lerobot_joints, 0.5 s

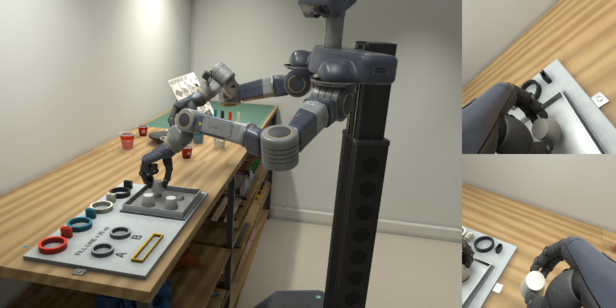R joints 24 77 -71 105 43 -88 94, 525 -6 184, 12 41 -90, 96 -28 0, 26, tips 15 24 124, 24 65 125, 5 66 124, -10 43 56, -22 42 51. L joints 46 75 -87 87 59 -58 27, 590 176 61, 0 0 -100, -95 31 0, 27, tips 15 -23 124, 24 -65 126, 6 -65 125, -10 -43 56, -22 -42 51. Torso joints 569. Base. Camera 470 1430 538, -8 -95 -29, -100 7 4
{"right_j1.pos": 24.4, "right_j2.pos": 76.6, "right_j3.pos": -71.1, "right_j4.pos": 104.6, "right_j5.pos": 42.8, "right_j6.pos": -88.2, "right_j7.pos": 94.4, "right_grip.pos": 27, "right_thumb_x.pos": 14.8, "right_thumb_y.pos": 24.0, "right_thumb_z.pos": 123.7, "right_index_x.pos": 24.3, "right_index_y.pos": 65.0, "right_index_z.pos": 125.4, "right_middle_x.pos": 5.5, "right_middle_y.pos": 65.8, "right_middle_z.pos": 124.4, "right_ring_x.pos": -10.4, "right_ring_y.pos": 43.4, "right_ring_z.pos": 55.6, "right_little_x.pos": -22.0, "right_little_y.pos": 41.8, "right_little_z.pos": 51.1, "left_j1.pos": 46.2, "left_j2.pos": 75.4, "left_j3.pos": -87.2, "left_j4.pos": 87.0, "left_j5.pos": 59.4, "left_j6.pos": -57.7, "left_j7.pos": 26.7, "left_grip.pos": 28, "left_thumb_x.pos": 14.7, "left_thumb_y.pos": -23.3, "left_thumb_z.pos": 124.4, "left_index_x.pos": 23.9, "left_index_y.pos": -64.8, "left_index_z.pos": 125.6, "left_middle_x.pos": 6.4, "left_middle_y.pos": -64.8, "left_middle_z.pos": 125.3, "left_ring_x.pos": -10.1, "left_ring_y.pos": -42.7, "left_ring_z.pos": 55.8, "left_little_x.pos": -21.8, "left_little_y.pos": -42.0, "left_little_z.pos": 50.9, "t1.pos": 569.3, "forward.pos": 0.0, "left.pos": 0.0, "turn_left.pos": 0.0}

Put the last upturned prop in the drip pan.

{"right_j1.pos": 24.4, "right_j2.pos": 76.6, "right_j3.pos": -71.1, "right_j4.pos": 104.6, "right_j5.pos": 42.8, "right_j6.pos": -88.2, "right_j7.pos": 94.4, "right_grip.pos": 12, "right_thumb_x.pos": 15.9, "right_thumb_y.pos": 34.0, "right_thumb_z.pos": 121.3, "right_index_x.pos": 22.6, "right_index_y.pos": 59.6, "right_index_z.pos": 123.6, "right_middle_x.pos": 5.8, "right_middle_y.pos": 61.2, "right_middle_z.pos": 123.3, "right_ring_x.pos": -10.2, "right_ring_y.pos": 42.9, "right_ring_z.pos": 55.7, "right_little_x.pos": -21.2, "right_little_y.pos": 41.0, "right_little_z.pos": 50.9, "left_j1.pos": 46.0, "left_j2.pos": 73.3, "left_j3.pos": -88.3, "left_j4.pos": 85.7, "left_j5.pos": 57.5, "left_j6.pos": -56.0, "left_j7.pos": 26.4, "left_grip.pos": 12, "left_thumb_x.pos": 16.1, "left_thumb_y.pos": -36.2, "left_thumb_z.pos": 121.4, "left_index_x.pos": 22.7, "left_index_y.pos": -57.3, "left_index_z.pos": 123.6, "left_middle_x.pos": 6.3, "left_middle_y.pos": -59.8, "left_middle_z.pos": 123.6, "left_ring_x.pos": -10.4, "left_ring_y.pos": -42.2, "left_ring_z.pos": 56.3, "left_little_x.pos": -21.3, "left_little_y.pos": -41.6, "left_little_z.pos": 51.4, "t1.pos": 569.3, "forward.pos": 0.0, "left.pos": -0.2, "turn_left.pos": 0.0}
